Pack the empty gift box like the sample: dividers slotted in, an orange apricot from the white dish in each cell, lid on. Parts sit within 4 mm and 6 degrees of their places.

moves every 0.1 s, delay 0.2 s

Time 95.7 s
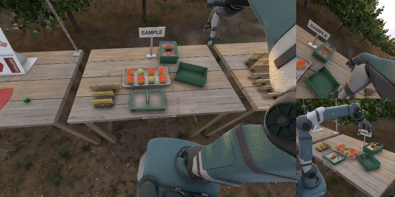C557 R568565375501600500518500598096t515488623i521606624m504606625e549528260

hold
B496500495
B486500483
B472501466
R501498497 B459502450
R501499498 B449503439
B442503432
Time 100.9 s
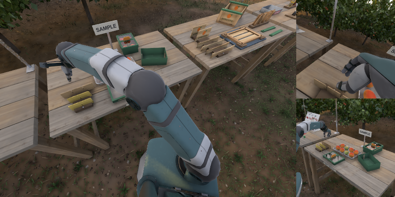C557 R393614356465592482454500589027t515525625i521567625m504568625e499554291

hold
R501500500
hold
hold
hold
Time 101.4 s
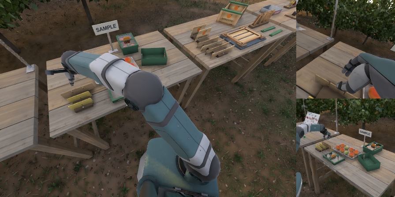C557 R393618356465592482454500589027t515525625i521567625m504568625e498555291

R499513497t500507500i500496500m500495500
R497525495
R497529496t500507499i500495500m500495500
R499525499500500500500t500506499i500495500m500495500
R501520500t500505500i500495500m500495500
R501518500i500495500m500495500
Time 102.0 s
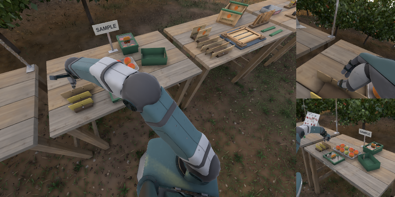C557 R392627355465592482454500589015t515533624i521563625m504563625e496557292

R500513500t500504500i500495500m500494500
R500508500t500505500i500495500m500494500
R500504500t500505500i500495500m500494500
Rt500505500i500495500m500495500
Rt500504498i500498499m500499499
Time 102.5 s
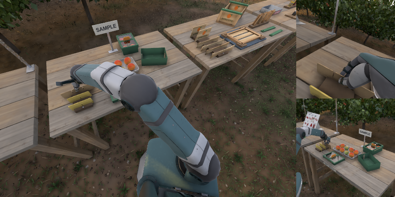C557 R392635355465592482454500589001t515539625i521555626m504554626e495559293

Rt501509496i500496498m500498498
Rt501514494i499493496m500496497
R501500500t501512495
Rt501512496i499492497m500495498
R500498500
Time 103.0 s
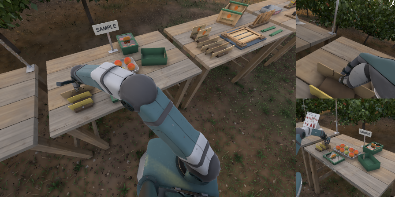C557 R392635355465592482454500589000t516541624i521554625m504554625e495559293

R500489500
R500477500
R501464500
R502459496500499500500
R507466481500497499500
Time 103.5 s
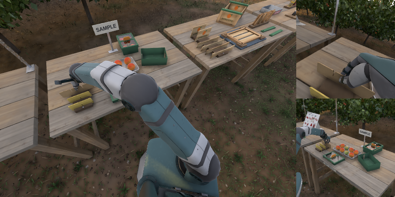C557 R392629355465592482454500589000t515541624i521553625m504553626e497556292

R512476463500495499500
R516488450501493499500
R517496444501492499500
R518500442500492498500
R518500442500492498500
